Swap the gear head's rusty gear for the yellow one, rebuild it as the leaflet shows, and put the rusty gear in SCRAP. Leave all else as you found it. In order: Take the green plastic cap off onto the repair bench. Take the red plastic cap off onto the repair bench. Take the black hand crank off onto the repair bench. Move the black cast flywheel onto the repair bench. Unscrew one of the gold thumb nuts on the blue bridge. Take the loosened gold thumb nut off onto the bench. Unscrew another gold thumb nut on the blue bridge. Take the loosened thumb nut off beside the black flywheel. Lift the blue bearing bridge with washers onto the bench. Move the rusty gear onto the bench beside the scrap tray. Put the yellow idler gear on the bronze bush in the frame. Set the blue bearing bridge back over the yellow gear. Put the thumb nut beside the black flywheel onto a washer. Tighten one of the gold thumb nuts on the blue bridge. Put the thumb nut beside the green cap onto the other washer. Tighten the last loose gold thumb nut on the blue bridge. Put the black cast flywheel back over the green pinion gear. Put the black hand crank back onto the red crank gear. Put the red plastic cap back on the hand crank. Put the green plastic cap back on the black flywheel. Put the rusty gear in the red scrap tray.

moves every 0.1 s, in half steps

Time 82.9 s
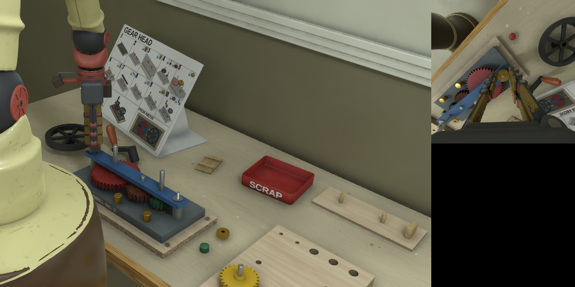C529 R437672557501600500470500595029e429514503

R500496498500394502500
R500496498500394500500
R500496498500394500500
R500496498500396502500
R500496498500396502500
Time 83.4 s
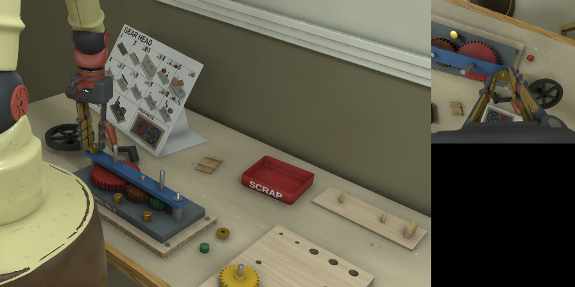C529 R437671557501600500404501527029e429514503

R500496498500394502500
R498496498500394502500
R498496498500394502500
R498496498500394502500
R498496498500394502500
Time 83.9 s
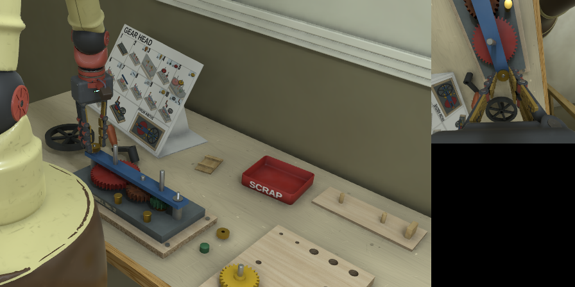C529 R437671557501600500426501433029e429513503

R498496498498394502500
R497496497498396502500
R497496497498396502500
R497496497498394502500
R497496497500394502500
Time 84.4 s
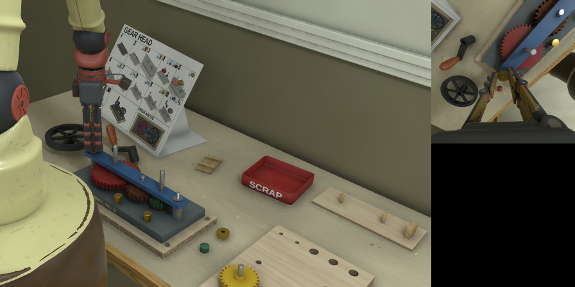C529 R437671558501600500516500401029e429513503

R497496495500394500500
R497496495500394500500
R497496495498394502500
R497496495498402502500
R497496495498440500500
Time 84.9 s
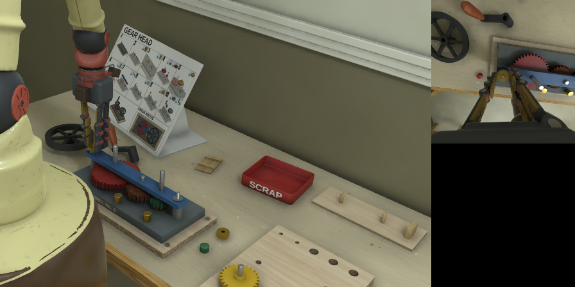C529 R437671558500600500591500458029e429513503

R497496495500480500500
hold
hold
R499496496500500500500
hold
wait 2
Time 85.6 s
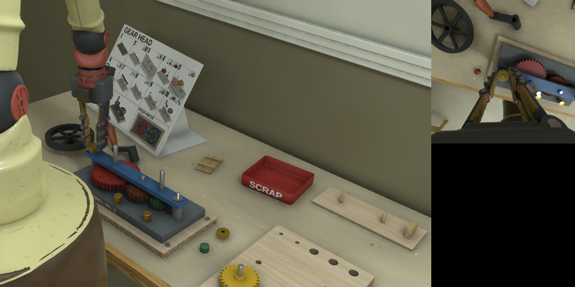C529 R437671558501600501595500467029e429513503

R499496496500502500515
R499496494498512500508
R497496495498552500500
R497496495500596500500
R497496495500618500500
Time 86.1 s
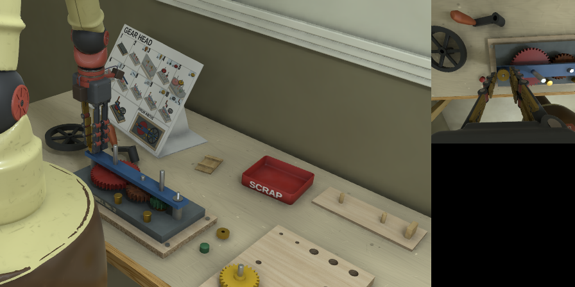C529 R437671557501600500568500427036e429513503

R499496496500622500500
R502498498500620500500
R504498499500618500500
R504498499500618500500
R502496498500618500500
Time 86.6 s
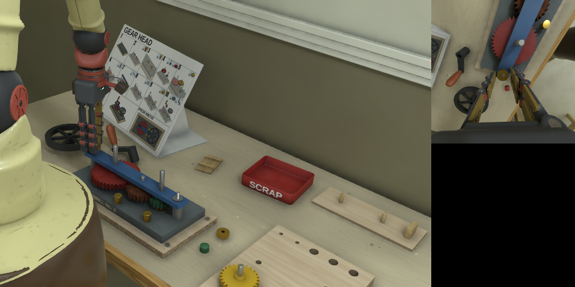C529 R437672558500600500463500407037e429514503

R499496496500618500500
R499496496502620498500
R500496498500620498500
R500496498500618500500
R502496498500618500500
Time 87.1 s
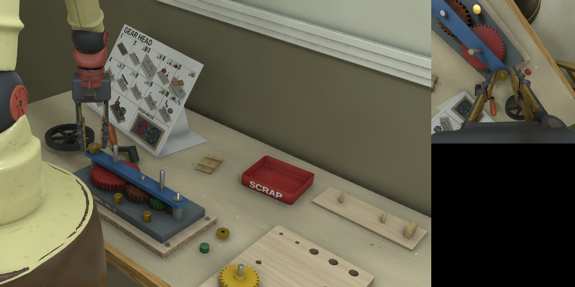C529 R437671558500600500400500493037e429514503

R501496496500618500500
R502496498500618500500
R502498498500618500500
R500498498500620500500
R499496496502620500500
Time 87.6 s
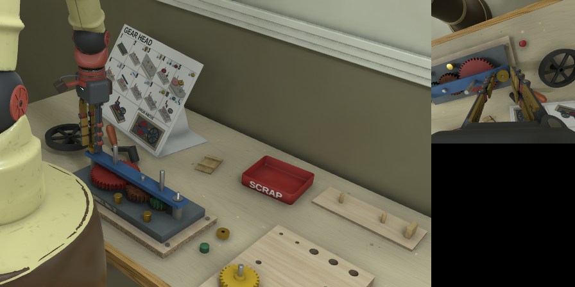C529 R437671558500600500451500587037e429514503

R501496496502618498500
R501496496500618500500
R500496498500618500500
R500496498500618500500
R500498498500618500500
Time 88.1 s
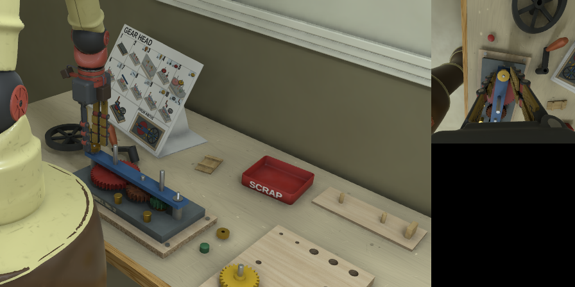C529 R437671557500600500557500582037e429514503

R501498496500618500500
R501496496500618500500
R502496498500610500500
R500496498500570498500
hold
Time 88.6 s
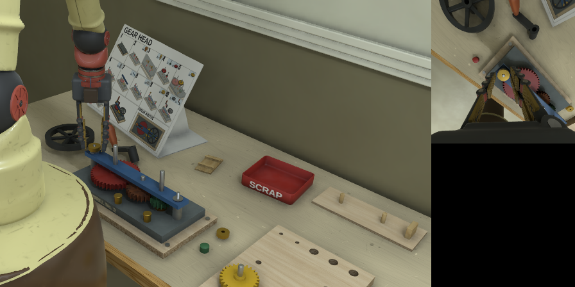C529 R437671557500600500599500511037e429514503

hold
hold
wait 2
R503496495
hold
hold
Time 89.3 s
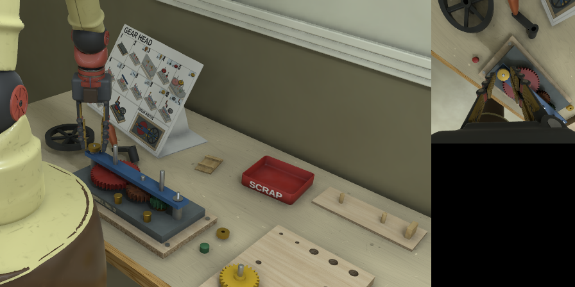C529 R437671557500600500600500510037e429514503

hold
R502498498502500500485
R502498498502498500500
hold
R499496496500490500500
R499496496500452502500
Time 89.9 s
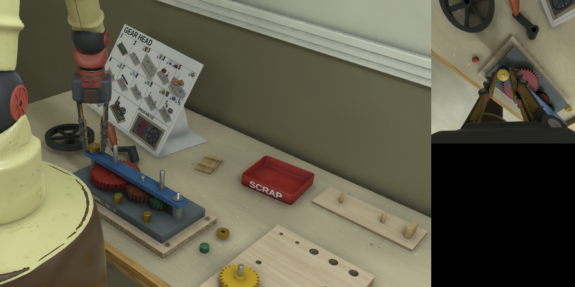C529 R437671557501600500599499513031e429514502

R499496496500412502500
R501496496500394500500
R501496496500390500500
R499496496500390500490
R499496496500390500500
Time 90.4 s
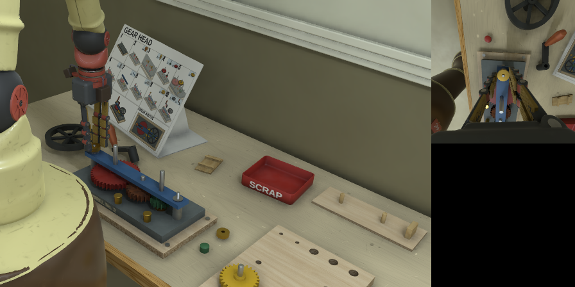C529 R437671557500600500548500588029e429514502

R499496496500390500500
R499496496500390500500
R499496496498390500500
R499496496498390502500
R499496496498390502500
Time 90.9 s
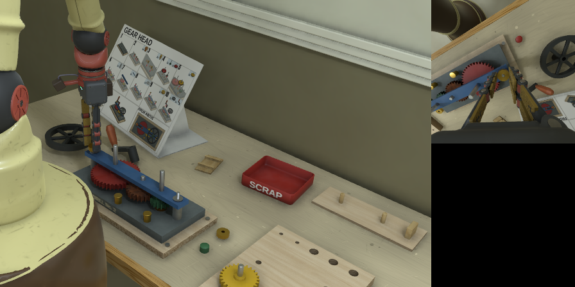C529 R437671557500600500448500585029e429514502

R499496496500390500500
R499496494500390500500
R499496494500390500500
R499496494498390500500
R499496494498390500500
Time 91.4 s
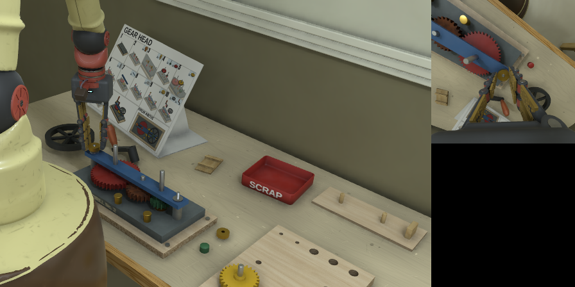C529 R437671558501600501400501498029e429513502

R499496494498390500500
R499496494498390500500
R499496494498390500500
R499496494498390502500
R499496494498390502500
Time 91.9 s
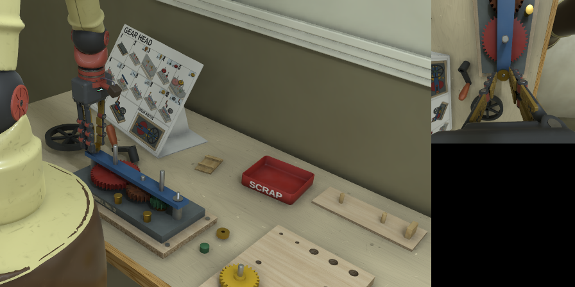C529 R437671558501600501451501413029e429513502

R499496494498390500500
R499496494498390500500
R501496494498390500500
R501496494498390500500
R501496494498390500500
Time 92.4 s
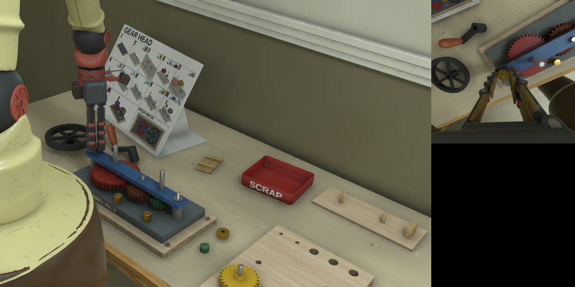C529 R437671558500600501551500414029e429513502

R501496494498390500500
R501496494500398500500
R501496494500436500500
hold
R501496496498496500500
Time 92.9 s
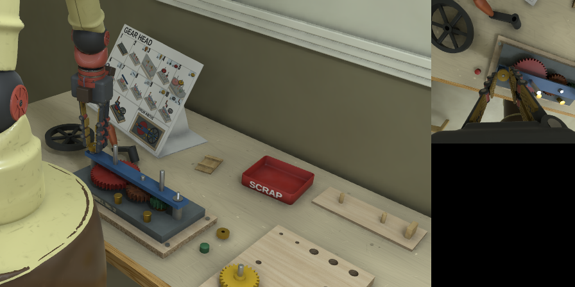C529 R437671558500600501594500467029e429513502

hold
hold
R501496494500502500515
R501496494500512500508
R501496494500554500500
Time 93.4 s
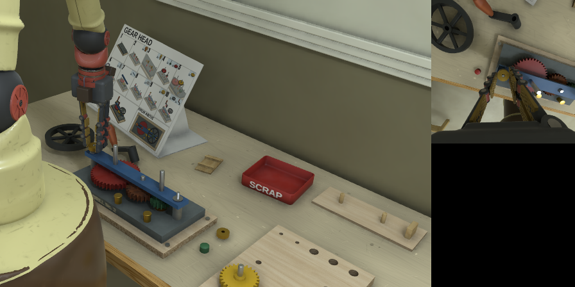C529 R437671557500600500594500465030e429513502

R501496496500596500500
R500496500500616500500
R500496500500620498500
R500496498500618498500
R500496498500618500500
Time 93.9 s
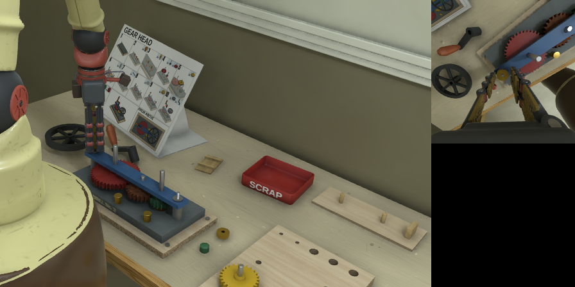C529 R437671557500600500518500402037e429513502

R501496496500620500500
R503498497500620500500
R502498498500618500500
R500496498500618500500
R500496498500618498500
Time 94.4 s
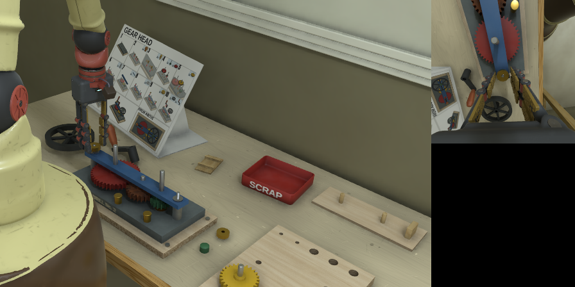C529 R437671557500600500419500441037e429513502

R501496496500618498500
R501496496500618500500
R502496498502620500500
R502496498500620500500
R499498496500618500500
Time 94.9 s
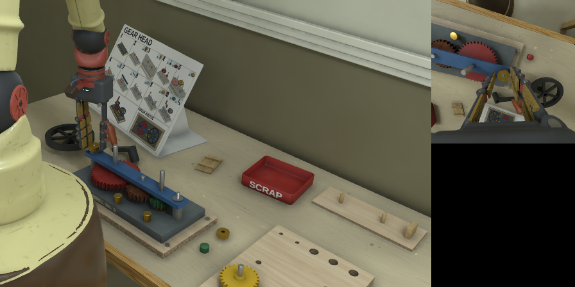C529 R437671557500600500412500548037e429513502

R500498498500618500500
R499496496500618500500
R502496498500618500500
R502496498500618500500
R500496498500620498500
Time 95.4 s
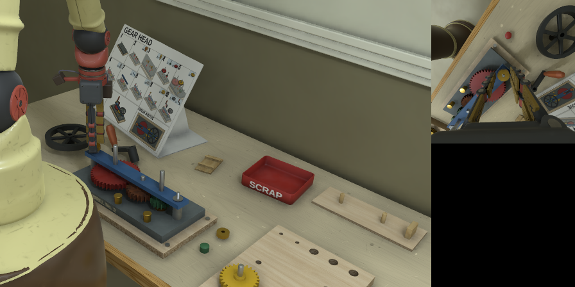C529 R437671557500600500505500600037e430514502

R499496496500620498500
R499496496502618500500
R501496496502618500500
R502496498500618500500
R502498498500610500500
